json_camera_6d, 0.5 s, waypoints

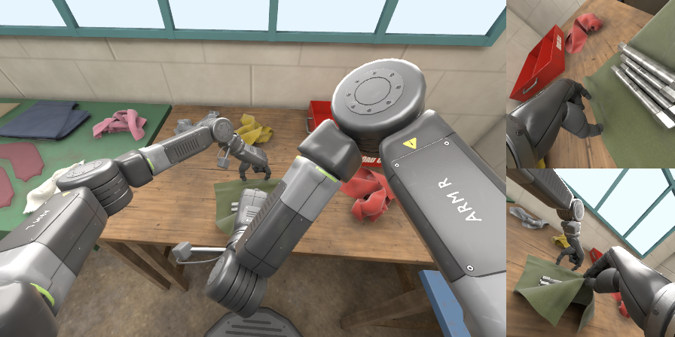R 0 92 513, 11 15 98, 17 -98 13, 0, tips 14 41 125, 21 51 126, 4 50 126, -13 47 121, -27 49 109. L 8 32 718, 1 67 75, -100 3 -2, 39, tips 15 -10 124, 15 -84 125, 6 -43 74, -10 -40 66, -21 -39 60. Base. Head 4 46. Camera 1379, 0 -66 -75
{"right": {"position": [0.000, 0.092, 0.513], "rotation": [-0.979, -0.151, 0.134, 0.169, -0.976, 0.134], "gripper": 0.000, "thumb": [0.014, 0.041, 0.125], "index": [0.021, 0.051, 0.126], "middle": [0.004, 0.050, 0.126], "ring": [-0.013, 0.047, 0.121], "little": [-0.027, 0.049, 0.109]}, "left": {"position": [0.008, 0.032, 0.718], "rotation": [0.040, 0.746, -0.665, -0.999, 0.035, -0.021], "gripper": 0.039, "thumb": [0.015, -0.010, 0.124], "index": [0.015, -0.084, 0.125], "middle": [0.006, -0.043, 0.074], "ring": [-0.010, -0.040, 0.066], "little": [-0.021, -0.039, 0.060]}, "base": [0.000, 0.000, 0.000], "head": [0.070, 0.804]}

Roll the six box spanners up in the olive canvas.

{"right": {"position": [0.000, 0.092, 0.513], "rotation": [-0.980, -0.151, 0.133, 0.170, -0.975, 0.142], "gripper": 0.000, "thumb": [0.018, 0.067, 0.114], "index": [0.020, 0.037, 0.120], "middle": [0.005, 0.042, 0.122], "ring": [-0.013, 0.047, 0.121], "little": [-0.027, 0.049, 0.109]}, "left": {"position": [0.008, 0.040, 0.721], "rotation": [0.040, 0.746, -0.665, -0.999, 0.035, -0.022], "gripper": 0.004, "thumb": [0.016, -0.037, 0.120], "index": [0.017, -0.057, 0.121], "middle": [0.006, -0.043, 0.072], "ring": [-0.010, -0.040, 0.063], "little": [-0.021, -0.040, 0.058]}, "base": [0.000, 0.000, 0.000], "head": [0.072, 0.804]}
